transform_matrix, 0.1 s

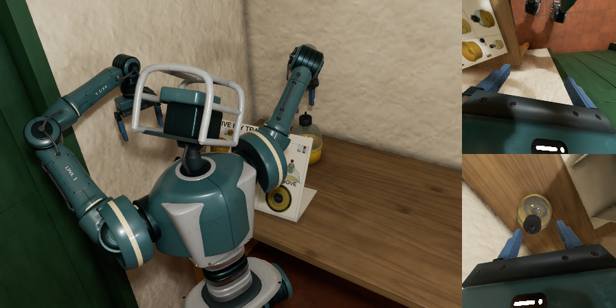R 321 -648 263, 0 -1 -100, 2 100 -1, 70. L 363 -10 422, 0 0 -100, 0 100 0, 110. Base. Camera -754 377 1071, 70 -44 -56, -58 -80 -11
right matrix: -1.000 0.024 -0.001 0.321 0.024 1.000 -0.015 -0.648 0.001 -0.015 -1.000 0.263; gripper: 0.070
left matrix: -1.000 -0.001 -0.001 0.363 -0.001 1.000 0.000 -0.010 0.001 0.000 -1.000 0.422; gripper: 0.110
base: 0.000 0.000 0.000

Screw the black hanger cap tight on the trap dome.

right matrix: -0.999 0.033 -0.005 0.296 0.033 0.999 -0.007 -0.611 0.005 -0.007 -1.000 0.270
left matrix: -1.000 -0.001 0.000 0.363 -0.001 1.000 -0.001 -0.010 0.000 -0.001 -1.000 0.422
